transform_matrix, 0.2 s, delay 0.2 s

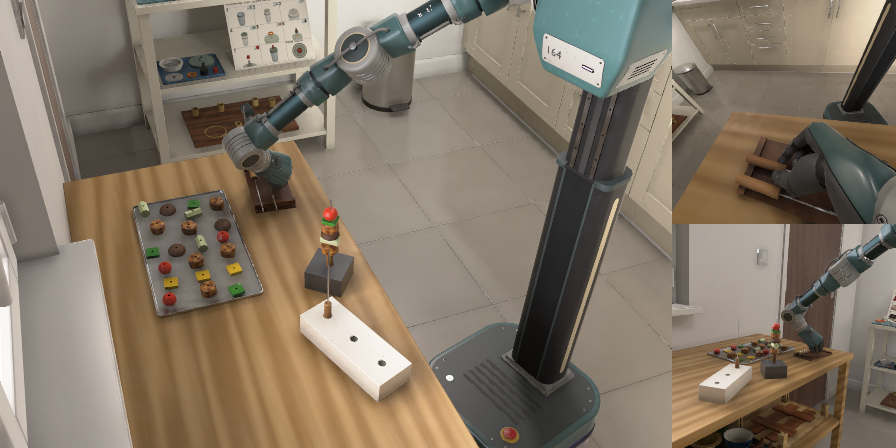R 417 -539 786, -6 -63 -78, -91 35 -22, 2, tips 15 34 125, 16 60 126, 6 43 75, -10 40 66, -22 39 60. Base. Camera 1153 732 1820, -46 -62 -63, -81 59 2
matrix: -0.413 -0.909 -0.056 0.417 -0.694 0.354 -0.627 -0.539 0.590 -0.220 -0.777 0.786; gripper: 0.002; thumb: 0.015 0.034 0.125; index: 0.016 0.060 0.126; middle: 0.006 0.043 0.075; ring: -0.010 0.040 0.066; little: -0.022 0.039 0.060
base: 0.000 0.000 0.000

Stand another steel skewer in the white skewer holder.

matrix: -0.412 -0.909 -0.056 0.417 -0.695 0.353 -0.627 -0.538 0.590 -0.219 -0.777 0.794; gripper: 0.000; thumb: 0.015 0.043 0.121; index: 0.017 0.051 0.122; middle: 0.006 0.044 0.070; ring: -0.010 0.040 0.062; little: -0.020 0.039 0.056
